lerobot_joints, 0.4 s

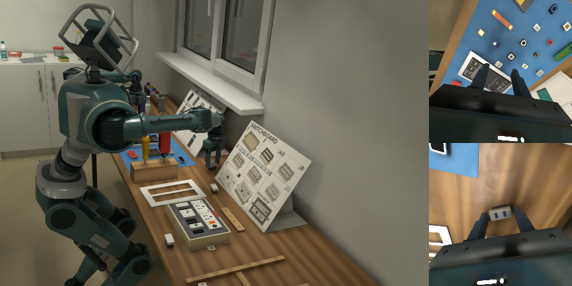R joints 92 3 -113 61 -76 71 -58, 539 -3 33, 0 0 -100, 92 39 0, 56. L joints 114 102 -111 120 -93 95 -47, 299 457 117, 0 0 -100, 91 41 0, 48. Torso joints 272. Base. Camera -203 -1465 814, 42 82 -38, 90 -42 9
{"right_j1.pos": 92.3, "right_j2.pos": 3.0, "right_j3.pos": -112.9, "right_j4.pos": 60.9, "right_j5.pos": -76.2, "right_j6.pos": 71.5, "right_j7.pos": -58.1, "right_grip.pos": 51, "left_j1.pos": 114.4, "left_j2.pos": 102.1, "left_j3.pos": -111.2, "left_j4.pos": 120.3, "left_j5.pos": -92.7, "left_j6.pos": 94.8, "left_j7.pos": -46.7, "left_grip.pos": 44, "t1.pos": 271.9, "forward.pos": 0.0, "left.pos": 0.0, "turn_left.pos": 0.0}

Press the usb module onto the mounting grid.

{"right_j1.pos": 92.3, "right_j2.pos": 3.0, "right_j3.pos": -112.9, "right_j4.pos": 60.9, "right_j5.pos": -76.3, "right_j6.pos": 71.4, "right_j7.pos": -58.0, "right_grip.pos": 30, "left_j1.pos": 114.4, "left_j2.pos": 102.1, "left_j3.pos": -111.2, "left_j4.pos": 120.3, "left_j5.pos": -92.7, "left_j6.pos": 94.8, "left_j7.pos": -46.7, "left_grip.pos": 44, "t1.pos": 272.0, "forward.pos": 0.0, "left.pos": -0.2, "turn_left.pos": 0.0}
